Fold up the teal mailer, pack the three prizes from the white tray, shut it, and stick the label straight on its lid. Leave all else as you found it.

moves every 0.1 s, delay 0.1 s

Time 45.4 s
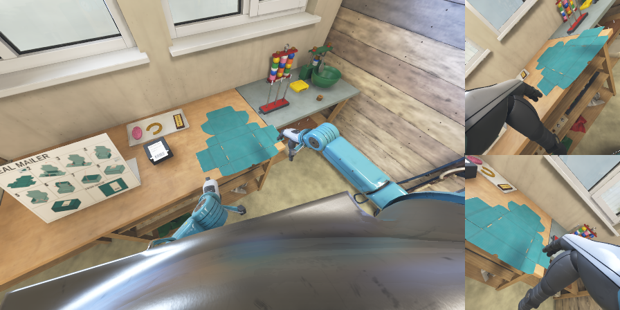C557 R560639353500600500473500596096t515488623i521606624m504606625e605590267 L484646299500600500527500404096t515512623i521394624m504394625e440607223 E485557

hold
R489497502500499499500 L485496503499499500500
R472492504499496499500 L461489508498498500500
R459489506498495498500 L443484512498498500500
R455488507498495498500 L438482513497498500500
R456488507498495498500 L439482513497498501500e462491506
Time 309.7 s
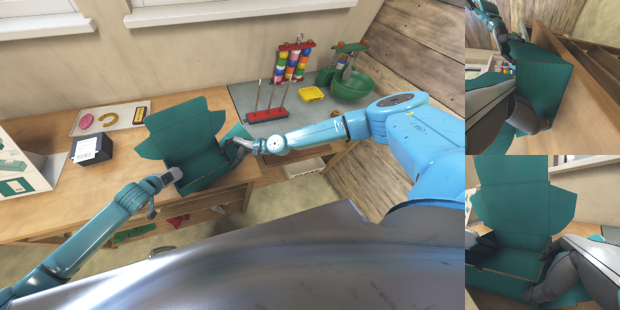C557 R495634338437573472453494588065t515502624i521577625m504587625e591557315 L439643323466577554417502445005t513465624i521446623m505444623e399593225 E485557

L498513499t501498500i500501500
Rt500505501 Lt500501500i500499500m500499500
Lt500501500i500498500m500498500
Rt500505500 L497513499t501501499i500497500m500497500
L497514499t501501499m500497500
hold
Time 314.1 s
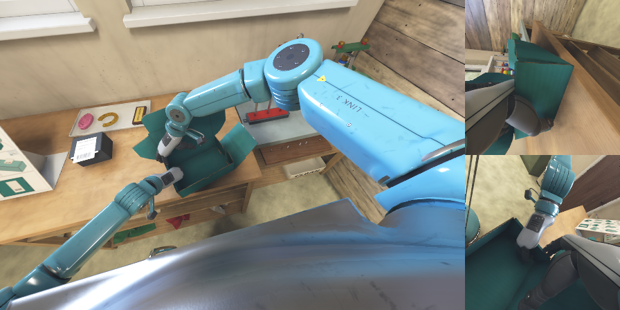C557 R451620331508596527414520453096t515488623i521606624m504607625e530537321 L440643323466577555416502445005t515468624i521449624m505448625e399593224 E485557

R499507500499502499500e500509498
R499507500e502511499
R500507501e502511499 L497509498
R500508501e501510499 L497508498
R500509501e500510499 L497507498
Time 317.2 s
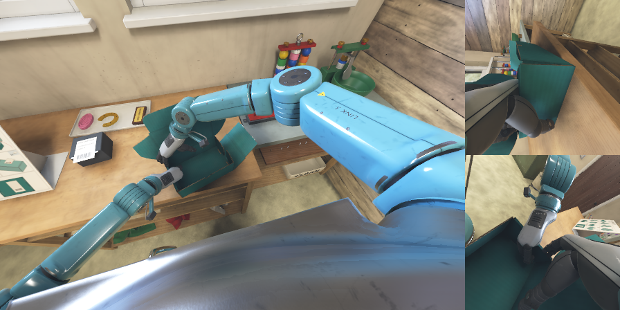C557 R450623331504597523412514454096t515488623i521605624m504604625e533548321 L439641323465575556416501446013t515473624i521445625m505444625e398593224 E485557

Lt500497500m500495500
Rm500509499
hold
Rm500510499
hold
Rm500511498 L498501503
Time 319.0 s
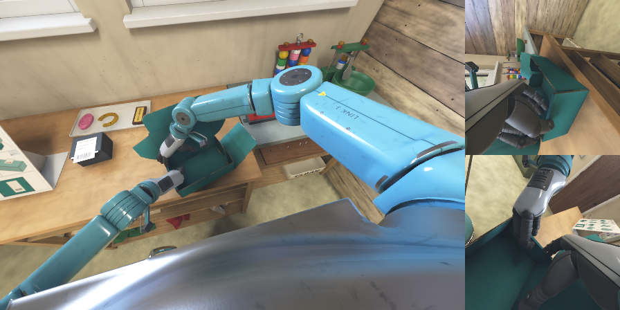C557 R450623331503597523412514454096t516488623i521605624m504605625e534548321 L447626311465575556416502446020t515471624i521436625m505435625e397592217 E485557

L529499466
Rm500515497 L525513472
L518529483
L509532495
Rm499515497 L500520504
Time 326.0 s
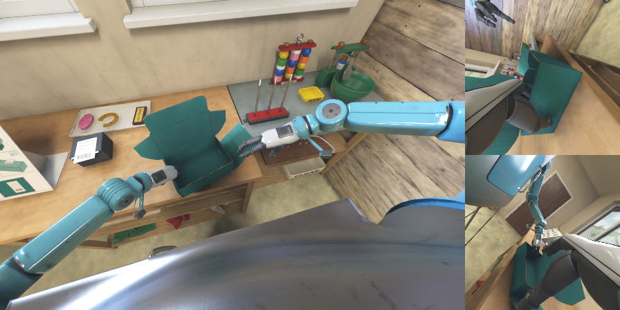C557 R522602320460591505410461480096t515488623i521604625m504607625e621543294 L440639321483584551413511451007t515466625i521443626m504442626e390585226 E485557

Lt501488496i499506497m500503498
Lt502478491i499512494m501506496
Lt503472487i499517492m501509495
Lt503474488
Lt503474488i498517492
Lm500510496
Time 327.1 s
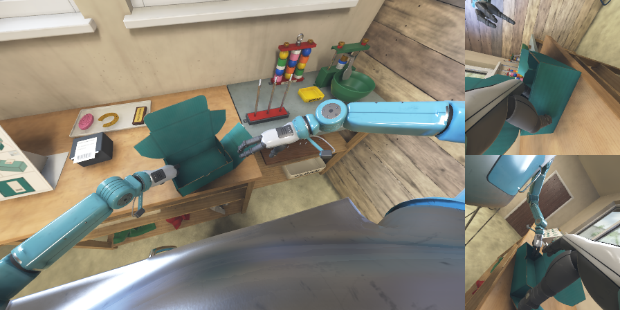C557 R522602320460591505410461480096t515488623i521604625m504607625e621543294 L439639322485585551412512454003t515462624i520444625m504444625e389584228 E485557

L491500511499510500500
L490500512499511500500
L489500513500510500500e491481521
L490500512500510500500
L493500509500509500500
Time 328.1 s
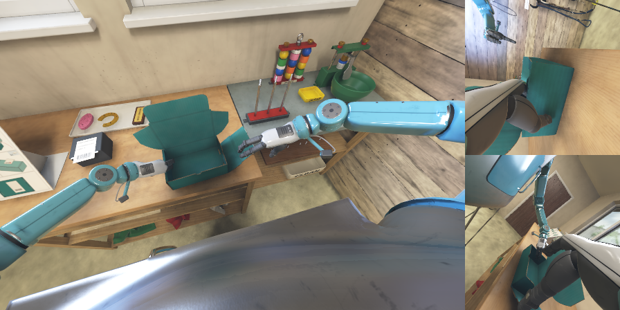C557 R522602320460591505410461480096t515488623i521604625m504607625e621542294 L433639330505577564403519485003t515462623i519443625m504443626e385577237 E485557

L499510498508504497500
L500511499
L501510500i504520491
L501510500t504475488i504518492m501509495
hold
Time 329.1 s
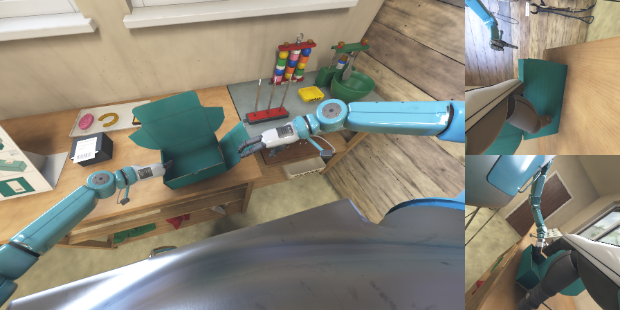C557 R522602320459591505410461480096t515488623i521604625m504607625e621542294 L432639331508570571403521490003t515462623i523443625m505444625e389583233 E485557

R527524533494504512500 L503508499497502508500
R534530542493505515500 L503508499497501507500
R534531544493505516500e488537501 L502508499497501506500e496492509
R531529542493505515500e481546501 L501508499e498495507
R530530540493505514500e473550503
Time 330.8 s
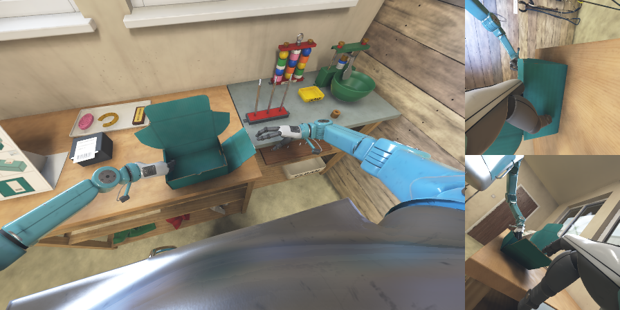C557 R539630353430571498429430499096t515488623i521604625m504607625e597577299 L433639331500573568401510490003t515462623i523443625m505444625e385576238 E485557

hold
R499501501
hold
R499501500t500502501i500498501m500496501
R498503499500502500500t500508501i500492500m500491500
R496506498500504500500t500511501i500489500m500488500
R495508497500505500500t500513501i500489500m500489500
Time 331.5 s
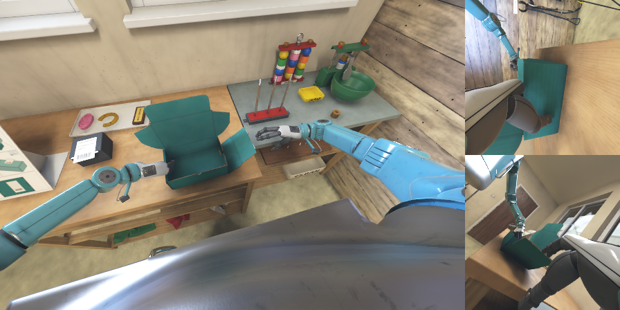C557 R538630353430571498429430500096t515489623i521600626m504603626e597577299 L433639331500573568401510490003t515462623i523443625m505444625e385576238 E485557

R495508497500504500500t500510501i500489500m500488500e503508489
R495508498500503500500i500488500m500488500e499509491
R494508498500503500500t500503498i500489500m500488500e498508493
R493508499t500507499i500496500m500495500e496507495
R494507499t500509500i500497500m500495500e495506497
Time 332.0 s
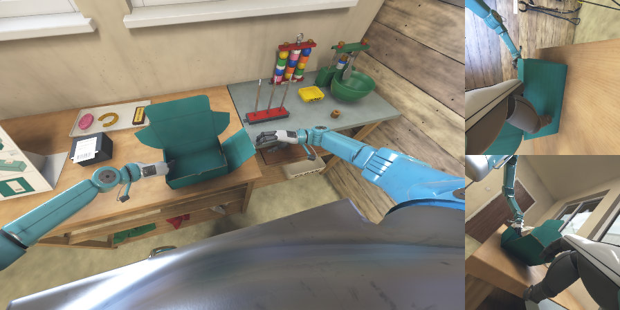C557 R536634351430571503429430504064t516504625i521582626m504584625e598581294 L433639331500573568401510490003t515462623i523443625m505444625e385576238 E485557

R496505500t499500500m500499500
Rt500508500i500492499m500495499
Rt500501500i500499500m500498500
Rt500504500
Rt500505499i500499500m500499500
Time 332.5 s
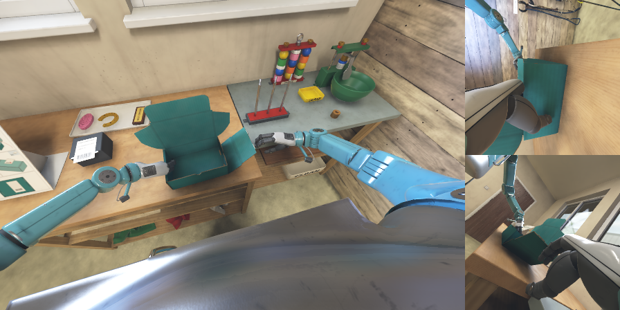C557 R534636351430571504429430505050t515512625i521577625m504578625e596582294 L433639331500573568401510490003t515462623i523443625m505444625e385576238 E485557

Rt500502500i500502500m500501500
R498500500
R490501497m500501500
R482501495i500501500e498508492
R482498495e498508493
R485493497500498499500e500503496
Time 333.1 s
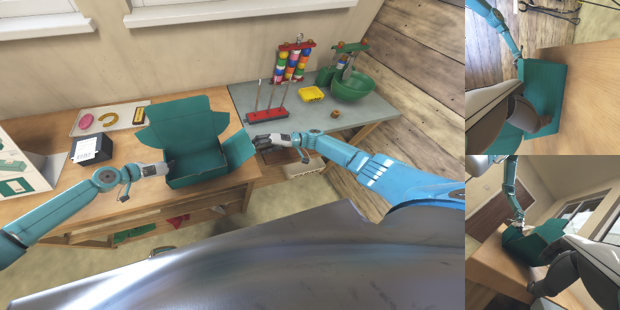C557 R529636349430571504429430505049t515514625i521579625m504579625e596584292 L433639331500573568401510490003t515462623i523443625m505444625e385576238 E485557

R483486498500495497500e500499502
R478481498500492495500
R474479499500489491500
R474480500500486487500
R474481501502486483500
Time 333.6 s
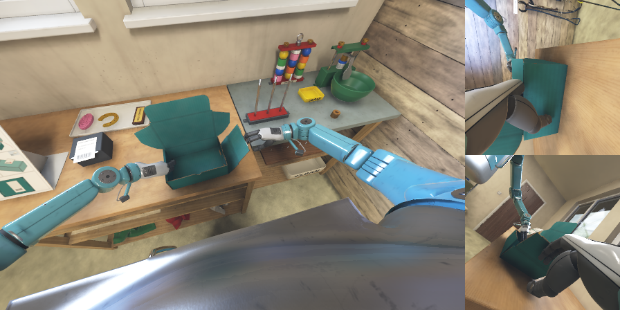C557 R519628348438578495422437495050t515514625i521579625m504579625e595582294 L433639331500573568401510490003t515462623i523443625m505444625e385576238 E485557

R474483500503487481500
R473487497503490483500
R472490495503493487500
R471491493502496493500
R470492493m499500500e489496509
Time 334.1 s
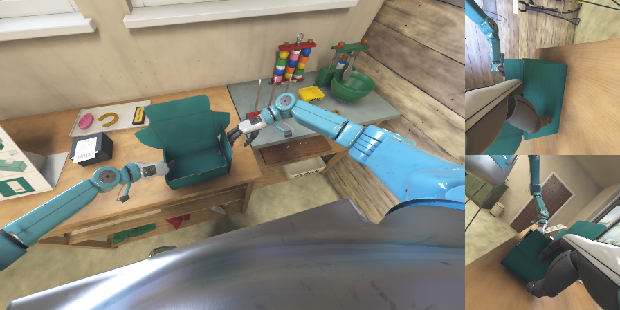C557 R506621346463592490411462476049t515514625i521579625m504579625e590574306 L433639331500573568401510490003t515462623i523443625m505444625e385576238 E485557

R470497492
R471503492
R474510492499500502500
R477515494500500503500m500501501
R481520497503500502500i500505501
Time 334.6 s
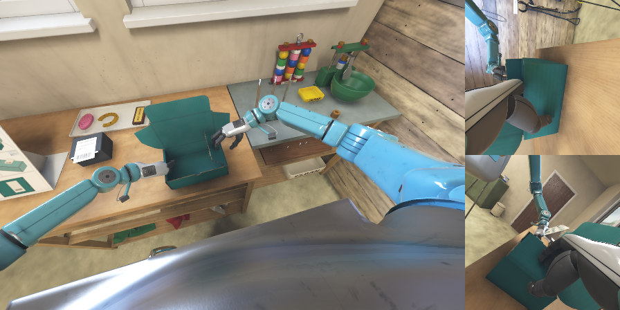C557 R492622341463592489411461476047t515514625i521575625m504578625e583574309 L433639331500573568401509490003t515462623i523443625m505444625e385576238 E485557

R485522501508501499500m501501501
R489522504513501493500i500504500
R491519506515502488500i500501500
R493517508516503485500i500499500m500501500
R495515509516504485500
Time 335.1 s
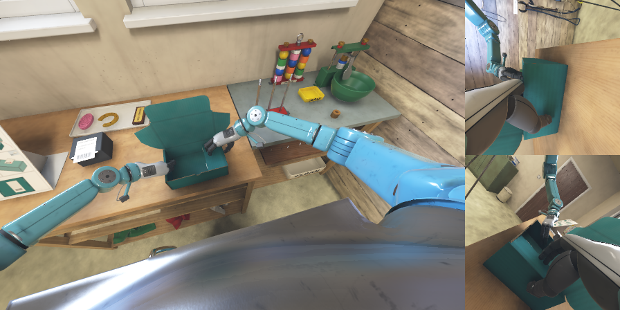C557 R486632343472596508407475471051t515514625i521580626m505579626e578577309 L433639331500573568401510490003t515462623i523443625m505444625e385576238 E485557

R495513509515504487500
R495510509513504489500
R497506506508502493500i499497500m500499500e495494505
hold
R501502502501500500500
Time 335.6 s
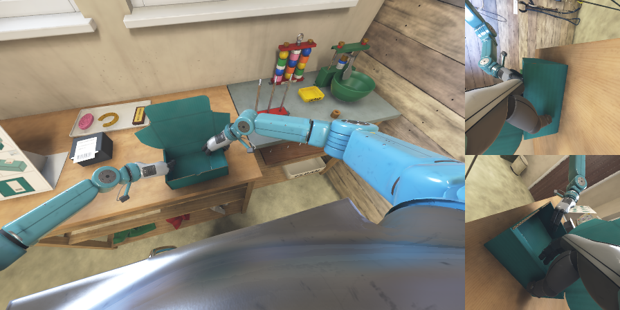C557 R484636347491595529404499474050t515514625i521580626m504579626e574573313 L433639331500573568401510490003t515462623i523443625m505444625e385576238 E485557

hold
Ri500497499
hold
R502503504501501500500t500505500i500499500m500494500
R504507507503501500500i500499500
R506509508505501501500i500500501m500499499
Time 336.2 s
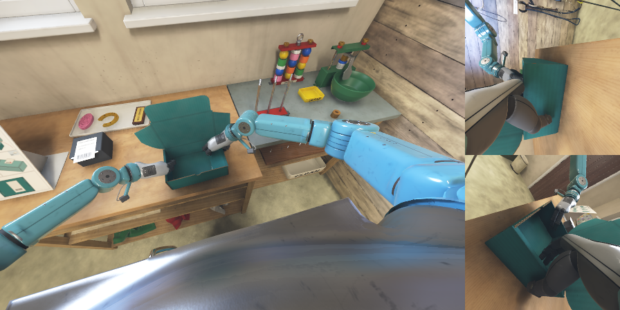C557 R485637348490595530403498474047t515516625i521580625m504577626e575573313 L433639331500573568401510490003t515462623i523443625m505444625e385576238 E485557

R505509506506501501500t500505499m500501499
R504507504506501502500t500505500
R503506503506500503500i500499499
R503505502505499504500t500505499i500495499m500498500
R502504502504499503500
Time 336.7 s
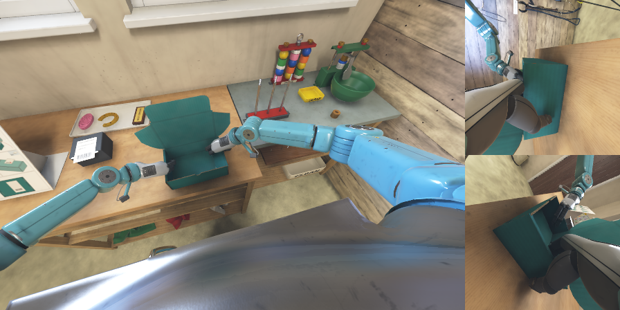C557 R487640350486591540403497474041t515523625i521581626m505578625e577575311 L433639331500573568401510490003t515462623i523443625m505444625e385576238 E485557

R501502502502499502500t500504499i500494500m500496500
Rt500503500m500496500
Rt500504500i500494500
R500501502t500505499i499494499m500496499
Rt500506498i499493499m500495499
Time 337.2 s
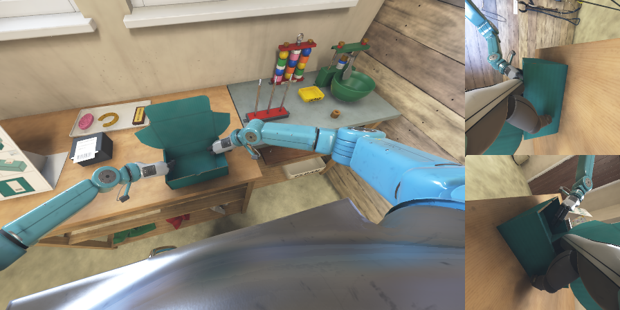C557 R487640350483589543404495473031t516529624i521576625m505574625e579576309 L433639331500573568401510490003t515462623i523443625m505444625e385576238 E485557

Rt500507498i499492499m500495499
Rt500506499i500493499m500495500
Rt500506499i500493499m500495499
Rt501507498i500493498
Rt501508498i500492499m500495499
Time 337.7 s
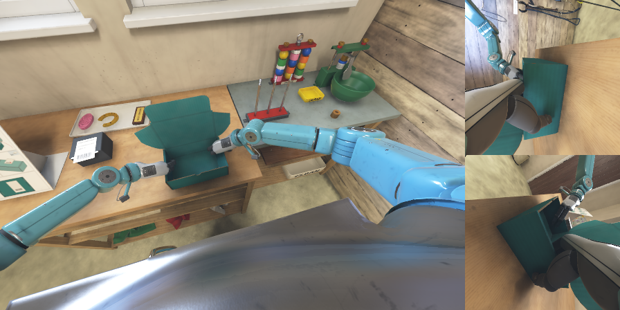C557 R487640350484589542404495473022t516534623i521572625m505570625e579576309 L433639331500573568401510490003t515462623i523443625m505444625e385576238 E485557

R499500501500500501500t501510497i500491498m500494499
Rt501511497i500490498
R500501501499499501500t501513496i499490498m500494498
R501501501499499502500t501514495i499489497m500494498
R502501501499499503500t501515495m500493498
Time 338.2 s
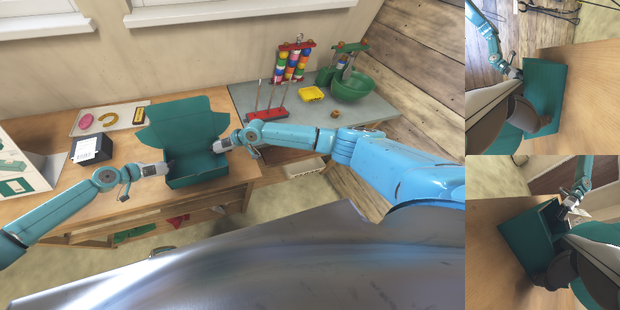C557 R487640350482589542404493472020t516534623i521570625m505569625e579576309 L433639331500573568401510490003t515462623i523443625m505444625e385576238 E485557

R502501502499499503500t501516495i500488497
R502501502499498503500t502517494i500487497m500492498
R502500502500498503500
R502500502500499502500t502517493i499485496m500490497
R501501501499500501500t502518493i499483495m500489496
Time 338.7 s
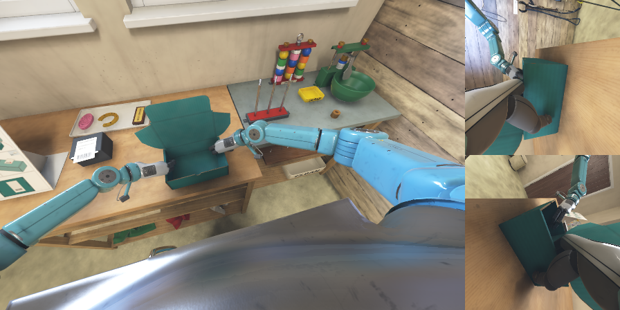C557 R488640350476588540405488470019t516536622i521570625m504569626e580576309 L433639331500573568401510490003t515462623i523443625m505444625e385576238 E485557

R501501501499500501500t502519493
hold
Rt502521491i500484495m500489496
Rt502521491i500484495
hold
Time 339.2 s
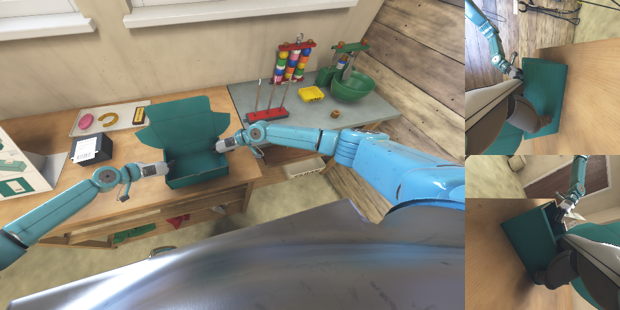C557 R489641351475588540406487470010t516539622i521564624m504565624e581576308 L433639331500573568401510490003t515462623i523443625m505444625e385576238 E485557

Rt502522490i499486495m500491497
Rt503522490i499488496m500492498
Ri499488496m500492498
R497499500505500502500t502518492i500490497
R498497500512500504500t502514494i500493498m501494498
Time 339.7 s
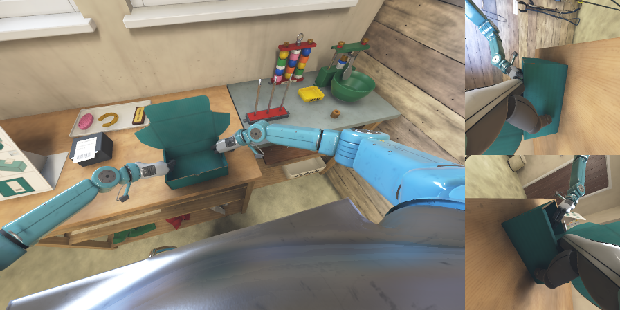C557 R489641351475588540406487470004t516542621i521560623m504561624e581576308 L433639331500573568401509490003t515462623i523443625m505444625e385576238 E485557

R498497500515499506500t501511496i500496499m501496498
R498498500515499506500t501509497i499497499
R498500500511499504500t500507497i500497499m500496498
R498503500t500507497i500498499
R498505500502500501500i500499500m500497499
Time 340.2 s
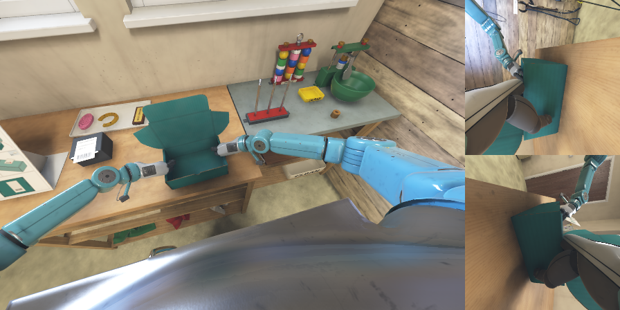C557 R489640351468575558407487466005t517541622i521561624m505562624e585579304 L433639331500573568401510490003t515462623i523443625m505444625e385576238 E485557

R498506500t499508498i500498500m500496499
R498506500
R498507500
R499507501
Rt499508497
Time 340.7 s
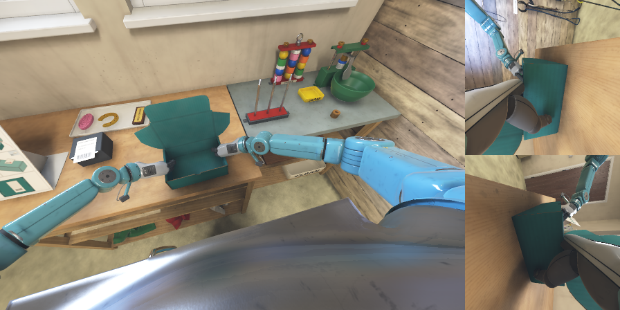C557 R488641351468575558407486466006t516540622i521560624m505561625e585579305 L433639332500573568401509490003t515462623i523443625m505444625e385576238 E485557

hold
Ri500499499
hold
R499508500
R499510500t500507498
R499512501
R499513501t501506498i499497499m500497499
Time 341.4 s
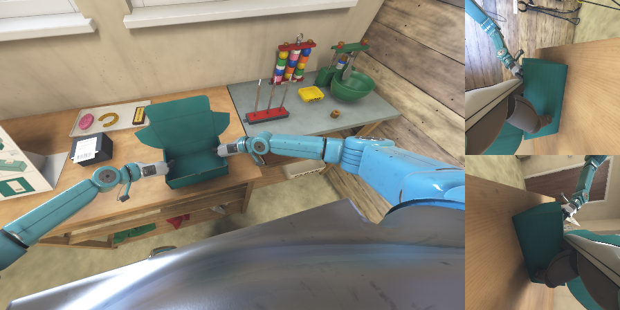C557 R488641352468575558407486467006t516540622i521561624m504561625e584579305 L433639332500573568401509490003t515462623i523443625m505444625e385576238 E485557

R500514500
hold
Rt501507498
hold
hold
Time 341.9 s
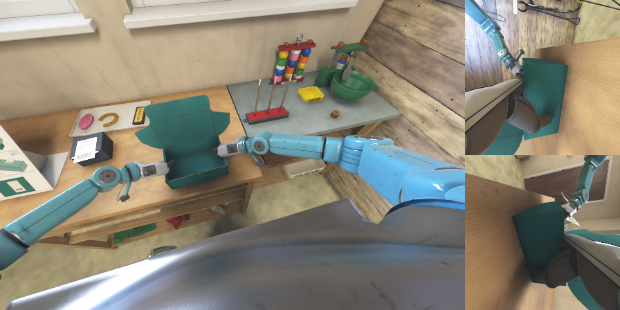C557 R488641352468576557407485467006t515540622i520560623m504561625e584579306 L433639332500573568401509490003t515462623i523443625m505444625e385577239 E485557

Rt501504499i500498500m500498500
Rt500501500i500499500m500499500
Rt500499500i500501500m500501500
Rt500499500i500502500m500502500
Rt500498500i500503500m500503500
Rt500498500i500503500m500503500
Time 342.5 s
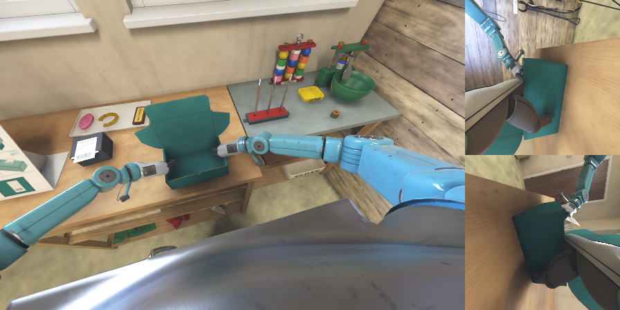C557 R488642352468576557407485467009t514538623i520561624m504562625e584578306 L433639332500573568401509490003t515462623i523443625m505444625e385576239 E485557

Ri500501500
Ri500498500
Rt501495500i500499500
Rt501494501i500501501m500501500
Rt501493501i501503501
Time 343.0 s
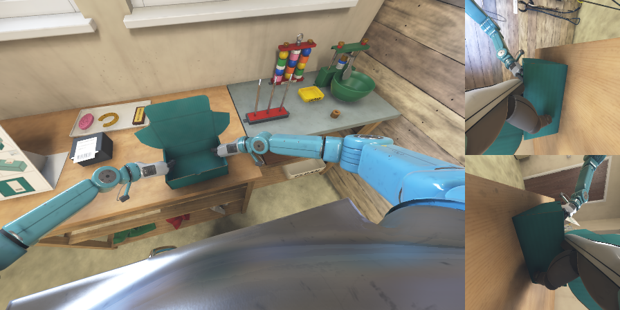C557 R488642352467576556407485467013t514535623i520562624m504565625e584578306 L433639332500573568401509490003t515462623i523443625m505444625e385576238 E485557

R501511501t500495501i501503501
R501510501
R501507500i500502501
R501505500
R501503501t500499500
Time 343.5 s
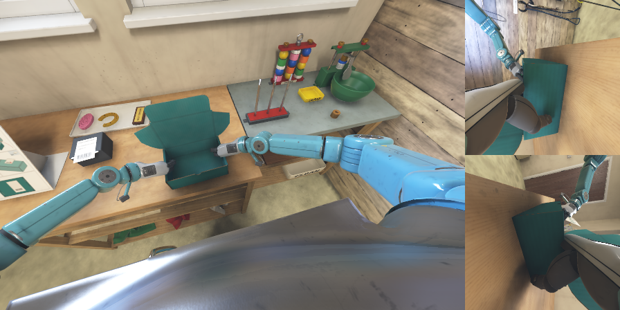C557 R488641351468576557407485466022t515528624i521565625m504566625e584578305 L433639332500573568401509490003t515462623i523443625m505444625e385576238 E485557

R501501501
R501500500
R500499500
hold
hold
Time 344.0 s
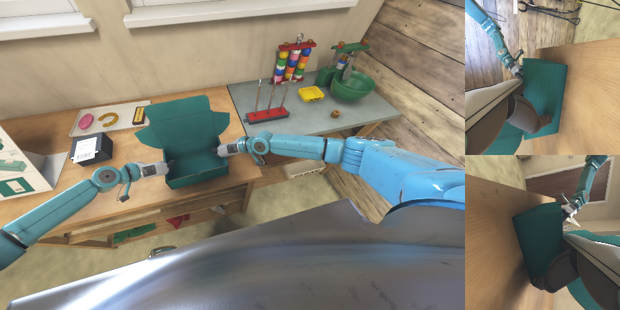C557 R489640351468575558407486466023t515528624i521566626m504566625e585579304 L433639331500573568401509490003t515462623i523443625m505444625e385576238 E485557

R500500501t500498501i500502500m500502501 L501507498t503478491i497516493m500508496
Rt500492501i500507500m500508501 L501505498t501491497i499507498m500503499
R500499501t500487500i500513500m500513500 L501504498t500501500i501500500m500499500
R500497500t500483500i500516500m500517500 L501502499t500501500i501499500
R500495500t500486500i500514500m500514500 L501501500t500501500i501498500m500498500
